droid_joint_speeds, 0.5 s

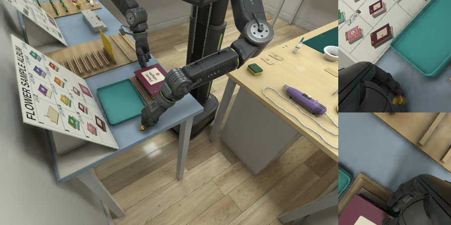R joints 91 15 -120 107 -108 45 29, 431 68 852, 28 77 -57, -19 -54 -82, 18, tips 13 24 105, 20 55 105, 5 55 105, -8 34 56, -18 33 50. L joints 49 51 -61 75 69 -42 -3, 603 315 813, 0 0 -100, -93 37 0, 10, tips 13 -26 105, 20 -48 105, 5 -49 106, -9 -36 47, -18 -35 43. Torso joints 725. Base. Camera 845 656 1368, -45 -46 -77, -72 69 1

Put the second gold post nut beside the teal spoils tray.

[0.00, 0.00, 0.00, 0.00, 0.00, 0.00, 0.00, 0.77, 0.000, 0.000, 0.000, 0.000, 0.000, 0.000, 0.000, 0.000, 0.000, 0.000, 0.000, 0.000, 0.000, 0.000, 0.000, 0.03, 0.04, 0.01, 0.07, -0.01, -0.05, 0.04, 0.72, 0.000, 0.022, 0.002, 0.001, -0.020, 0.002, 0.000, -0.022, 0.002, 0.000, 0.000, 0.000, 0.000, 0.000, 0.000, 0.000, 0.000, 0.000, 0.000]
